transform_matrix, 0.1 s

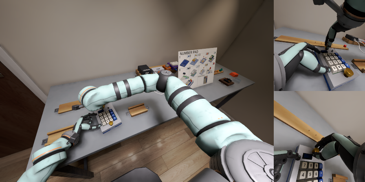R 521 -13 51, -1 -1 -100, 95 -31 -1, 14, tips 13 26 104, 21 52 105, 5 52 104. L 451 31 35, 16 -86 -49, -98 -18 -1, 39, tips 17 -5 105, 16 -75 106, 6 -37 61. Base. Camera 173 -35 491, 63 -34 -70, -40 -91 8
right matrix: 0.305 0.952 -0.007 0.521 0.952 -0.305 -0.006 -0.013 -0.008 -0.005 -1.000 0.051; gripper: 0.014; thumb: 0.013 0.026 0.104; index: 0.021 0.052 0.105; middle: 0.005 0.052 0.104
left matrix: 0.082 -0.984 0.157 0.451 -0.487 -0.177 -0.855 0.031 0.870 -0.007 -0.493 0.035; gripper: 0.039; thumb: 0.017 -0.005 0.105; index: 0.016 -0.075 0.106; middle: 0.006 -0.037 0.061
base: 0.000 0.000 0.000

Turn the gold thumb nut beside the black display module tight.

right matrix: -0.001 1.000 -0.005 0.522 1.000 0.001 -0.008 -0.014 -0.008 -0.005 -1.000 0.050; gripper: 0.016; thumb: 0.012 0.024 0.104; index: 0.021 0.054 0.105; middle: 0.005 0.053 0.104
left matrix: 0.090 -0.984 0.155 0.451 -0.494 -0.179 -0.851 0.031 0.865 0.000 -0.502 0.030; thumb: 0.012 -0.004 0.105; index: 0.012 -0.074 0.106
